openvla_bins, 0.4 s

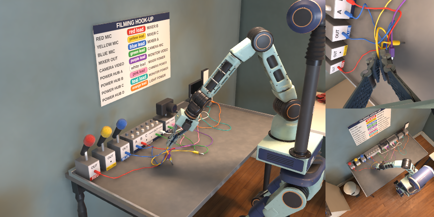R 36 166 1591, -50 74 45, 87 42 27, 2. Base. Camera 899, -3 -92 -39

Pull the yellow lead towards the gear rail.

124 128 125 128 142 132 0 128 128 128
